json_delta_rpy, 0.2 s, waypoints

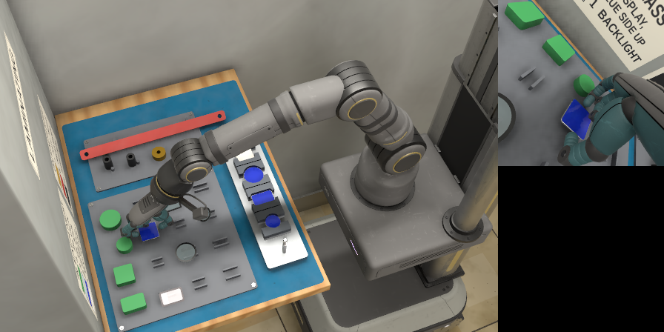R 604 16 829, 0 0 -100, 100 0 0, 26, tips 13 13 91, 13 66 92, 5 37 62. Base. Camera 614 655 1980, -18 -52 -83, -94 33 0

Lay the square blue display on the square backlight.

{"arm": {"position": {"x": -0.1, "y": 0.0, "z": 0.0}, "grip": 0.30, "thumb": {"thumb_x": 0.5, "thumb_y": 2.1, "thumb_z": 0.0}, "index": {"index_x": 0.5, "index_y": -2.4, "index_z": 0.0}, "middle": {"middle_x": 0.0, "middle_y": 0.0, "middle_z": -0.4}}, "base": {"forward": 0.1, "left": -0.2, "turn_left": 0.0}}
